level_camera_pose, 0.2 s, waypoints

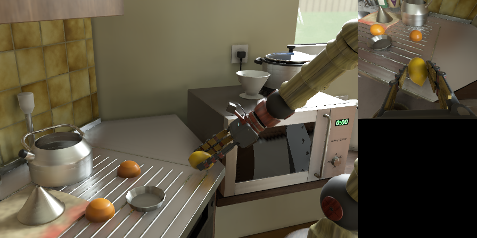R 74 453 910, -76 65 9, 3 -10 99, 56. Camera 505, 0 34 94, 100 0 0
R518613477424565509503490599056

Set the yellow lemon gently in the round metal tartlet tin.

R512608471424564502495490599054
